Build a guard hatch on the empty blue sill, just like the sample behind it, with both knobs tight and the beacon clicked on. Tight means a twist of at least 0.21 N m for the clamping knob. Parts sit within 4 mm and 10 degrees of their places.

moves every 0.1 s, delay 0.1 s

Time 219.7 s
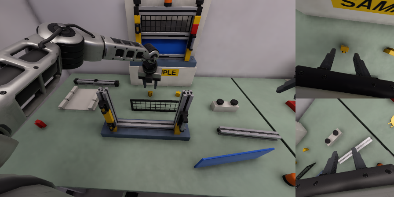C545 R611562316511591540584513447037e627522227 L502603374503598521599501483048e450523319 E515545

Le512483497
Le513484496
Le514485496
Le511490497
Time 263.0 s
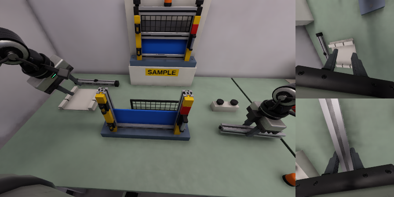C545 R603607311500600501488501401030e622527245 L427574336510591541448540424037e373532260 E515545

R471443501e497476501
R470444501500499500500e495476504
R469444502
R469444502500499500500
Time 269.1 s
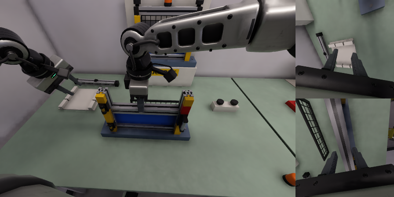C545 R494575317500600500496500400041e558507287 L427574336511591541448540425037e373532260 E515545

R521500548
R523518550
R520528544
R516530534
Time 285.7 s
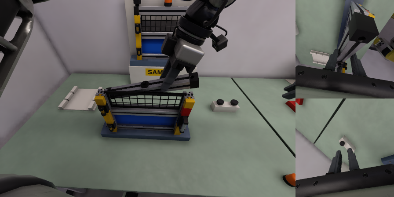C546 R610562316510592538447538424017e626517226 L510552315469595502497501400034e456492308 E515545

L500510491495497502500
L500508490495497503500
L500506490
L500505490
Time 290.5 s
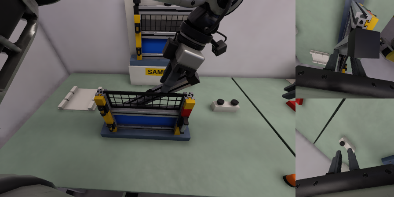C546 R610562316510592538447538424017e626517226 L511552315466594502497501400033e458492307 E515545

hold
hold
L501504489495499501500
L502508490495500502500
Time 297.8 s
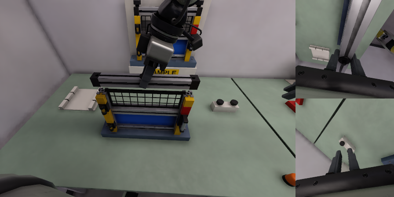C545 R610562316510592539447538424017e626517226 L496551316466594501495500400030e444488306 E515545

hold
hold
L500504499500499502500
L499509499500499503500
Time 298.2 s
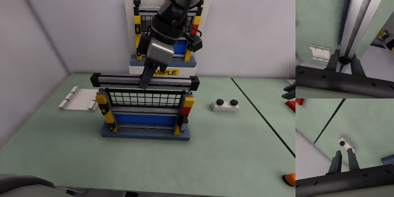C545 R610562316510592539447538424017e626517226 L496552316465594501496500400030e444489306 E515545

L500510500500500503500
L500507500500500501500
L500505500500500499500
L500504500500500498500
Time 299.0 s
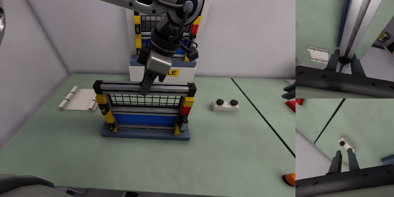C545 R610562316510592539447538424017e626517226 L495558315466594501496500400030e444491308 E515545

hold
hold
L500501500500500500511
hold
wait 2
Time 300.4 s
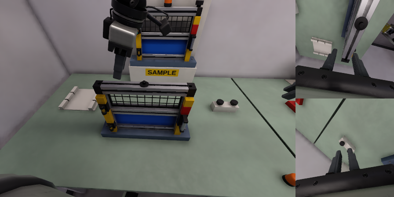C545 R610562316510592539447538424017e626517226 L475545321469595504499503400041e425488302 E515545

L442500517511492491500
L443505518513489488500
L446514517514488486500
L451526516514487485500
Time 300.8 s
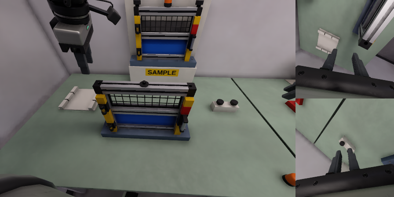C545 R610562316510592539447538424017e626517226 L447547329486597519517522404041e391504287 E515545

L458537515513487484500
L465546512511488484500
L471547510510490485500
L476543508508491486500
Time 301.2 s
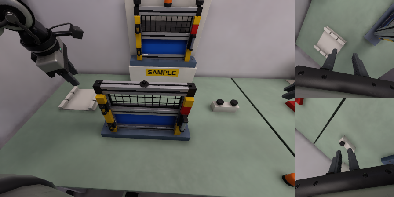C545 R610562316510592539447538424017e626517226 L432565334504594535540531413041e376529269 E515545

L483532506506493490500
L491517503503496495500
L497505501
hold
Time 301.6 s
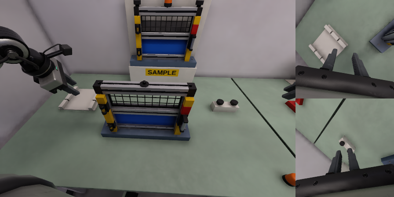C545 R610562316510592539447538424017e626517226 L427574336511591541548531418041e374537261 E515545

hold
L500500500 B500500501
B500500511
B500500528
R499500501 L499500500 B500500545
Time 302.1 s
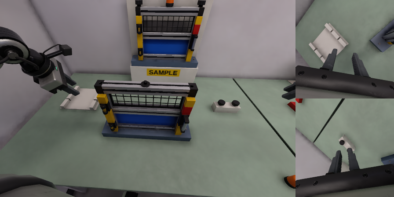C545 R610562316510592539447538424017e626517225 L427574336510591541548531418041e374537262 E515545

B500500554
R499500501 L499500500 B500500554
B500500546
B500500530
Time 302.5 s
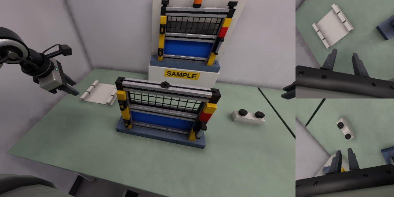C545 R610562317510592538447538424017e626517227 L426574336511591540548531418041e374537260 E515545

R501500499 B498500512
R502500498 L502500500 B489500501
B478500498
B474500499
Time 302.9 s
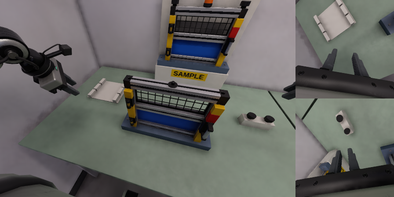C546 R610562316510592538447537424017e626517226 L427574336510591540548531418041e373537260 E515545

B481500500
hold
hold
hold
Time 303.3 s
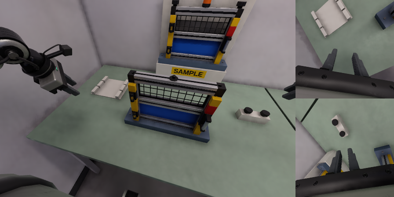C545 R610562316510592539447538424017e626517226 L427574336510591541548531418041e374537261 E515545

hold
hold
hold
R510513506495497500537
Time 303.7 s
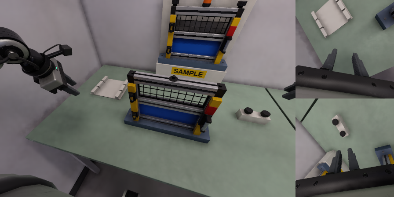C545 R610562316510592539447538424017e626517226 L427574336510591540548531418041e374537261 E515545

R521527511490493500500
R529538516487490500500
R532541518485489501500
R533542518485489501500
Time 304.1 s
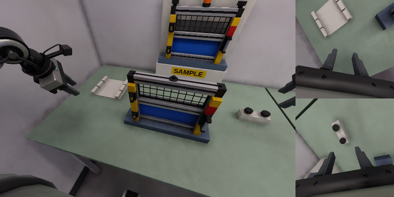C545 R620574321506597525456525414054e625518234 L427574336510591540548531418041e374537261 E515545

R533541517486489501500
R529536515488490502500
R524529513490491502500
R516520509493494501500
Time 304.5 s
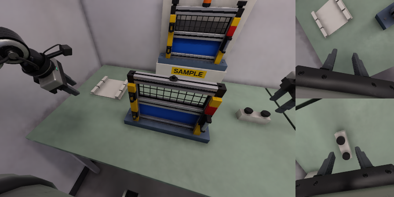C545 R634592329500600504472504404054e616526258 L427574336510591541548531418041e374537261 E515545

R508511505496497500500
R504504502
hold
hold
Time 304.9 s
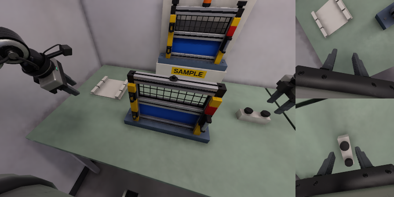C545 R636595330500600500474500403054e612529263 L427574336510591540548531418041e374537261 E515545

R500502500
R500512500
R499524500
R499529501500499500500
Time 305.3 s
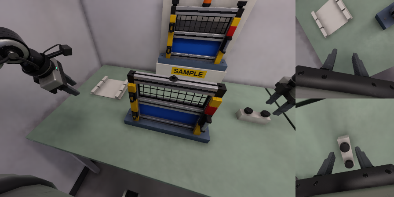C545 R636600330500600500474500403054e612531264 L427574336510591540548531418041e374537261 E515545

R499527501
R500518500
R500508500
R500502500
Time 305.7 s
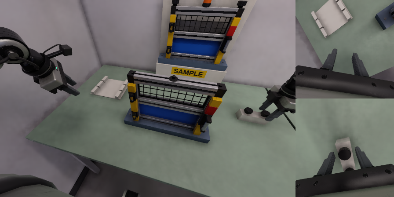C545 R636608330500600500475500403054e610536265 L427574336510591540548531418041e374537261 E515545

hold
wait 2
R501500500500500500460
R500500500500500500460
R500500500500500500460
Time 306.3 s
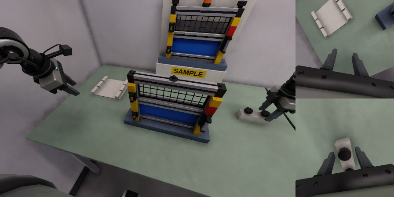C545 R636609330500600500475500403046e610536265 L427574336510591540548531418041e374537261 E515545

R500500500500500500490
R500493500500500500490
R499481500500500500490
R497469499501497500500
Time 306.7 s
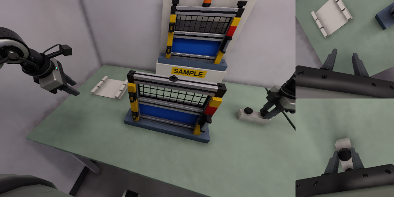C545 R636607330500600500475500403030e611534264 L427574336510591540548531418041e374537261 E515545

R493462496503492499500
R486461493505485498500e519473472
R481464489507478497500e520475463
R476467487509473495500e519479459
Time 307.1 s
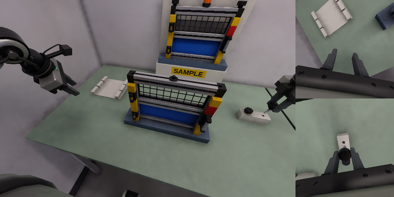C545 R633593329502600505487505401030e616526257 L427574336510591540548531418041e374537261 E515545

R473465486511469494500
R471463485511467492500
R470462484510467490500
R471464485509469488500
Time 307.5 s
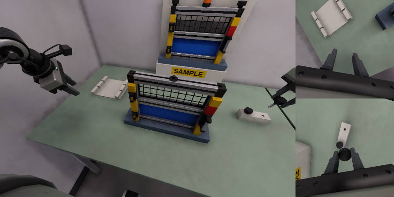C545 R622577323506597522532519407030e624519239 L427574336511591540548531418041e374537261 E515545

R475467487508473488500
R480473489506478490500
R488484494504487494500
R495494498501495498500
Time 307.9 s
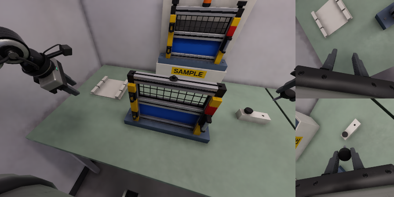C545 R611562317510592539571520432030e627518226 L427574336511591540548531418041e374537261 E515545

R499499500500498500500
R500500500
hold
hold
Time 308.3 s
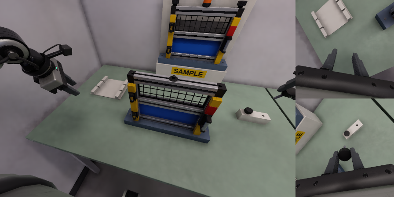C545 R610562316510591539573520435030e627518226 L427574336510591540548531418041e374537261 E515545

B500500499
B500500494
B500500490
B500500492
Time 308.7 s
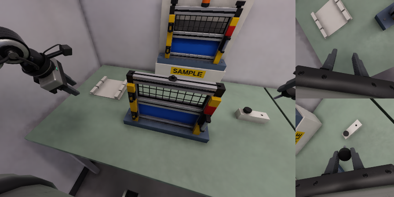C545 R610562316510591539573520435030e627518226 L427574336510591540548531418041e374537261 E515545

B506500497
B517500500
B527500501
B526500501
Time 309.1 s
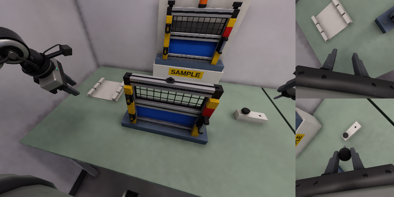C545 R610562316510591540573520435030e627518226 L427574336510591541548531418041e374537261 E515545

B515500500
hold
hold
hold
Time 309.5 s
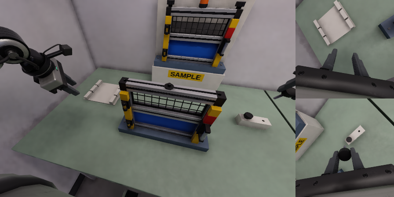C545 R610562316510591539573520435030e627518226 L427574336510591540548531418041e374537261 E515545

hold
hold
hold
R484494501498498500500
R467488501497496499500
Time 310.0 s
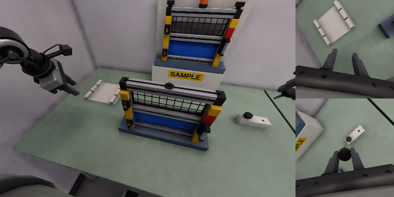C545 R610562316510592539573520435030e626517227 L427574336510591540548531418041e374537261 E515545

R454482502495495499500
R447481502494494499500
R445480503494494499500e483474533
R445480502494494499500
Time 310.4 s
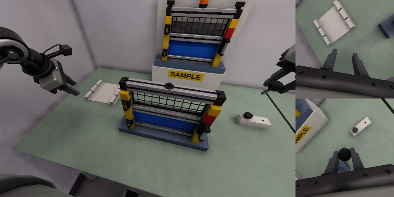C545 R592555317509594534578515439030e623512236 L427574336510591540548531418041e374537261 E515545

R445479502494494500500
R445479502495493500500
R445480502495493500500
R445480502494493500500
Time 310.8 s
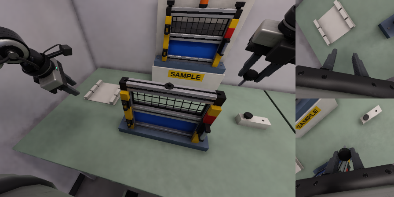C545 R565545318507596526584508446030e610499254 L427574336510591540548531418041e374537261 E515545

R445480503494493500500e463479529
R445481503495494501500e461480526
R444484502495494501500
R443488502495493500500
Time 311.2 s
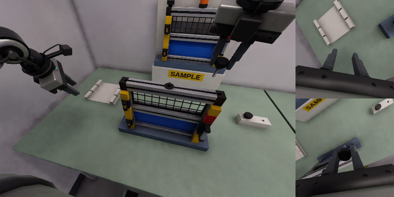C545 R544537319505598519588504453030e597492263 L427574336510591540548531418041e374537261 E515545

R443493502495493500500
R442497503495493501500
R442501503495493501500
R441503503495493501500
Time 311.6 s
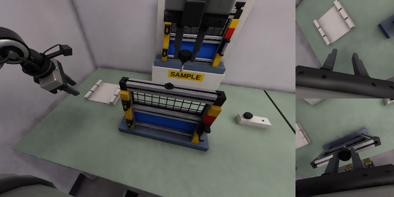C545 R516534320503599510593501464030e572489276 L427574336510591540548531418041e374537261 E515545

R441504502495493502500
R443503502495494502500
R450503502496495501500
R458503502497495501500
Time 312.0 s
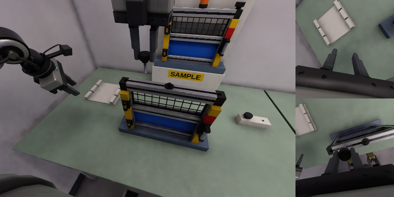C545 R491535321501600502596500473030e548493281 L427574336510591540548531418041e374537261 E515545

R474502501
R489501500500499501500
R498499501
hold
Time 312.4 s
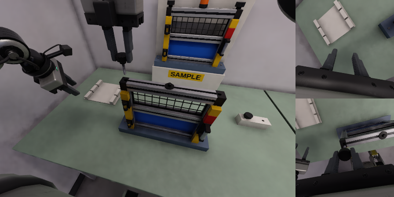C545 R482536321500600500597500476030e540495281 L427574336510591540548531418041e374537261 E515545

R500500500
hold
R500501500
R500507500
R500514500499500499500
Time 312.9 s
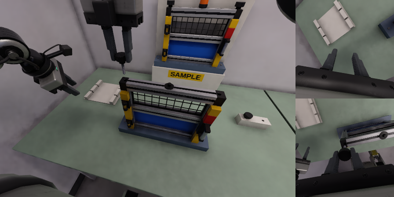C545 R482536321500600500597500476030e541495281 L427574336510591540548531418041e374537261 E515545

R500513500
R500510500
R500508500
R500507500
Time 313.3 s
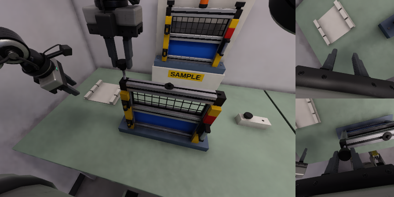C545 R482541321501600499597499476030e541497282 L427574336510591540548531418041e374537261 E515545

R500505501
hold
R500500500
hold
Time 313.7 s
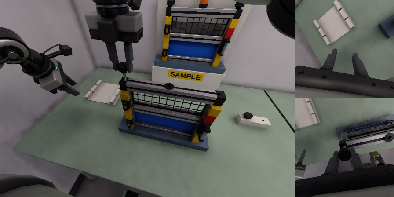C545 R482543321501600499597499476030e541498283 L427574336510591540548531418041e374537261 E515545

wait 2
R500507500
R500513500
R501514500
R501511500
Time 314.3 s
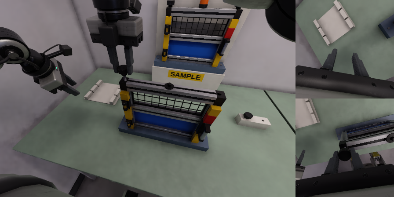C545 R482547321501600499597499476030e543499283 L427574336510591540548531418041e374537261 E515545

R500508500
R500505500500503500500
R500502500500520500500
R500502500500539500500
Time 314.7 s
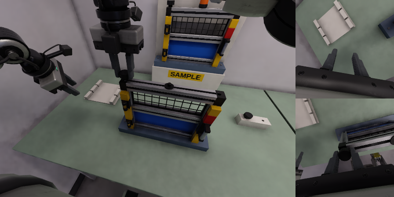C545 R482549321500600500596500471030e543500284 L427574336510591541548531418041e374537261 E515545

R499502500500548500500
R500502499500550499500
R500502499499551500500
R500502500499551500500
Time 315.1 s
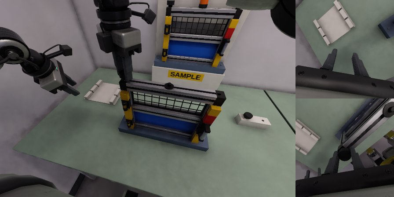C545 R482549321500600500555500416030e543497282 L427574336510591540548531418041e374537261 E515545

R499502500500550500500e495490494
R499502499500547500500
R499502499499530500500
R499502500499511500500
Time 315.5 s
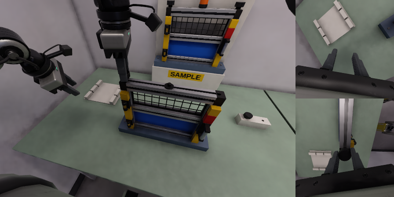C545 R482550321500600500494500400030e542494280 L427574336510591541548531418041e374537261 E515545

hold
hold
R500502500500500500510
hold
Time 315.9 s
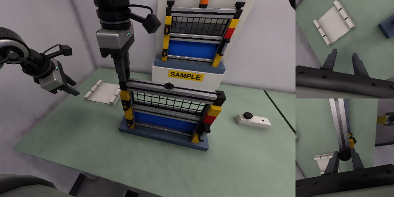C545 R482550321500600500484500401030e541493280 L427574336510591540548531418041e374537261 E515545

hold
hold
R500492499
R500480500
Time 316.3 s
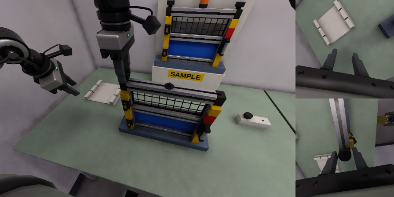C545 R482549321500600500484500401040e541493280 L427574336510591540548531418041e374537261 E515545

R509474500501501500500
R525478499502502500500
R542486498503504500500
R553493498504506499500
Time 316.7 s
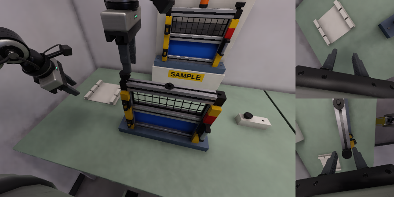C545 R489540321500600502482502402040e545489278 L427574336511591540548531418041e374537261 E515545

R557498498505507499500
R557500498505507499500
R558500497505507499500
R558500497505506499500
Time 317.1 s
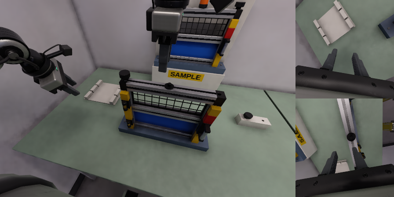C545 R513540320502600510472510404040e567483272 L427574336511591540548531418041e374537261 E515545

R558501498505506499500
R558502498505507499500
R558504497505507499500
R557507497505507499500
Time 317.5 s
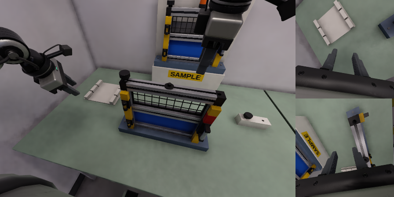C545 R539540319504598517463517409040e588482262 L427574336511591540548531418041e374537261 E515545

R557511498505506500500
R556515498505506500500
R555517498505507500500e531515472
R554518498505507500500
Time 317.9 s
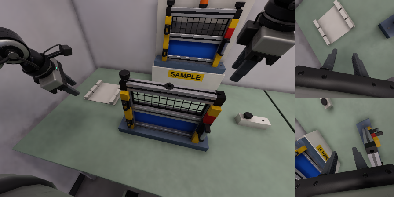C545 R566547318506597526453525415040e608489247 L427574336511591540548531418041e374537261 E515545

R554519498506506500500
R555520498506506500500
R555519497505506500500
R554519497505506500500e521532474
